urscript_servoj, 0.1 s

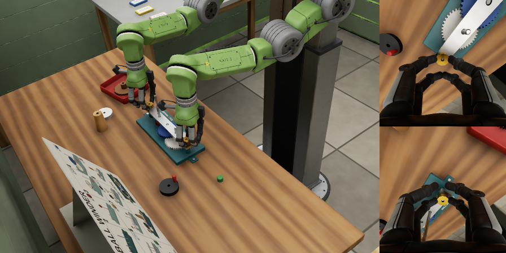R joints -10 -14 64 52 135 127 -72, 493 -122 923, 0 0 -100, -80 -60 0, 11, tips 18 -15 145, 18 12 144, -18 18 147, -18 -18 146. L joints -9 -24 76 47 43 -123 89, 469 134 923, 0 0 -100, -80 -61 0, 18, tips 18 16 147, 18 -18 146, -18 -6 142, -18 5 142. Torso joints 806. Base. Camera 903 921 1780, -36 -65 -67, -83 56 -10
servoj([-0.1811, -0.2472, 1.1180, 0.9034, 2.3591, 2.2113, -1.2510]) # right
rq_move(233) # right
set_thumb([0.018, -0.015, 0.145]) # right
set_index([0.018, 0.012, 0.144]) # right
set_middle([-0.018, 0.018, 0.147]) # right
set_ring([-0.018, -0.018, 0.146]) # right
servoj([-0.1634, -0.4210, 1.3218, 0.8264, 0.7423, -2.1435, 1.5572]) # left
rq_move(218) # left
set_thumb([0.018, 0.016, 0.147]) # left
set_index([0.018, -0.018, 0.146]) # left
set_middle([-0.018, -0.006, 0.142]) # left
set_ring([-0.018, 0.005, 0.142]) # left
set_torso([0.806])
set_base([0.000, 0.000, 0.0000])

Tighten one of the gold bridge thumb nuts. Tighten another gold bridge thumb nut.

servoj([-0.1770, -0.2712, 1.0917, 0.9784, 2.3311, 2.2533, -0.7322]) # right
rq_move(255) # right
set_thumb([0.018, -0.003, 0.140]) # right
set_index([0.018, -0.005, 0.137]) # right
set_middle([-0.018, -0.005, 0.137]) # right
set_ring([-0.018, 0.004, 0.137]) # right
servoj([-0.1511, -0.3523, 1.2349, 0.8746, 0.7710, -2.1925, 1.0333]) # left
rq_move(249) # left
set_thumb([0.018, 0.000, 0.140]) # left
set_index([0.018, 0.005, 0.136]) # left
set_middle([-0.018, 0.005, 0.136]) # left
set_ring([-0.018, -0.005, 0.137]) # left
set_torso([0.805])
set_base([0.000, 0.000, -0.0004])
